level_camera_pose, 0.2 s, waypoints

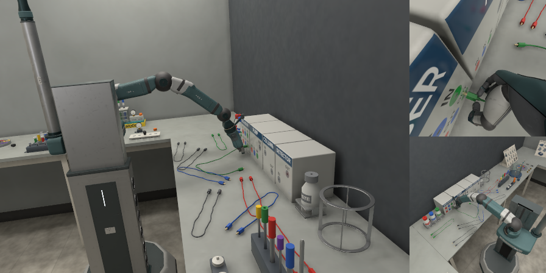R 171 555 1500, 35 69 64, 10 65 -76, 8, tips 16 31 105, 18 62 107, 6 46 62. Base. Camera 588, -2 30 95, 100 8 0
R543639625535569564510565424008t500500500i500500500m500500500 B500500500

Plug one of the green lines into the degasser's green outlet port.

R541638624535569564511564424008i500501500m500500503
